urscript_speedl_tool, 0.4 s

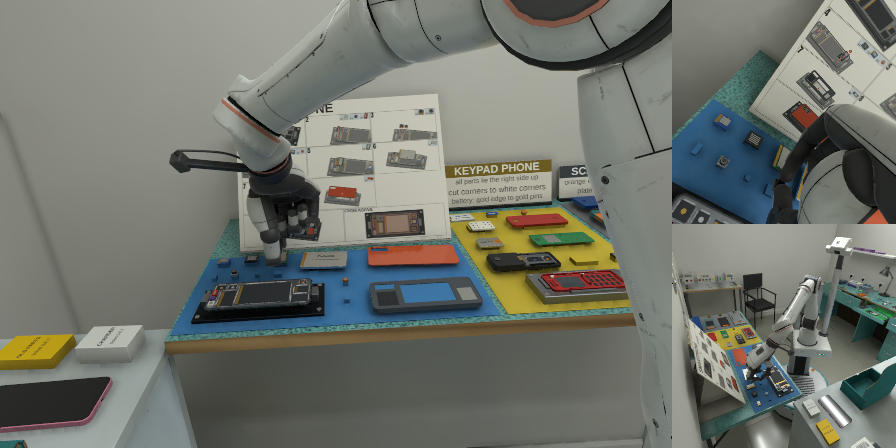R -121 347 671, 1 100 -6, 4 6 100, 0, tips 25 53 154, 26 80 156, 10 63 92, -14 59 82, -31 59 74. Camera 378, -2 39 92, 100 6 0

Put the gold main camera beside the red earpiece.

speedl(in_tool([0.046, -0.040, -0.033, 0.00, 0.00, 0.06]), a=5)
rq_move(255)
set_thumb([0.000, 0.000, 0.000])
set_index([0.000, 0.000, 0.000])
set_middle([0.000, 0.000, 0.000])
set_ring([0.000, 0.000, 0.000])
set_little([0.000, 0.000, 0.000])
